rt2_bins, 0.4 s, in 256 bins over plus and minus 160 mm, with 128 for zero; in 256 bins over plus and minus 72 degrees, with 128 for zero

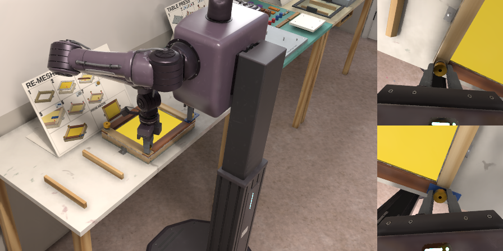R 226 -157 67, 0 0 -100, 45 -89 0, 27. L 223 110 68, -1 0 -100, 35 -93 -1, 27. Base. Camera -575 1069 1131, 44 -66 -61, -80 -59 7

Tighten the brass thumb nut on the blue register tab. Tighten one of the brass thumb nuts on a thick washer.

0 128 128 128 128 128 47 255 128 128 128 128 128 48 254 128 128 128
